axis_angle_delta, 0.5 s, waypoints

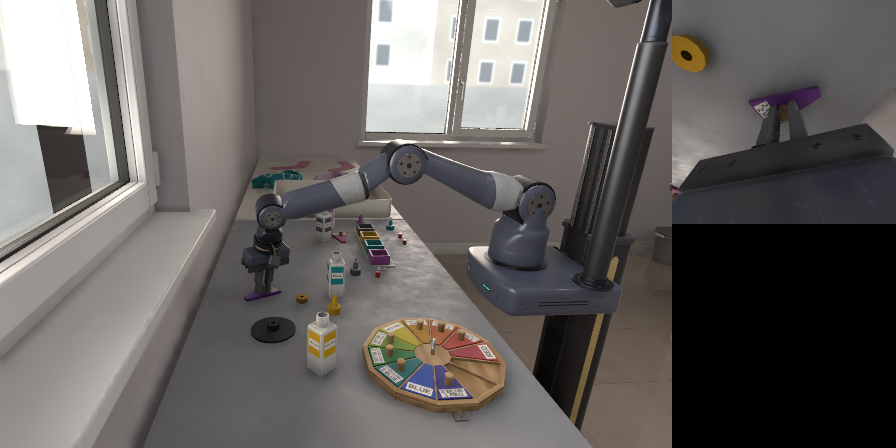R 752 16 22, 12 -18 -98, 86 52 1, 15. Base. Camera 678 1009 531, -11 -94 -32, -99 10 3

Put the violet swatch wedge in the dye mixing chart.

position: -1.1 1.4 4.8; rotation: 0.03 0.13 -0.99 2.3; gripper: 0.0
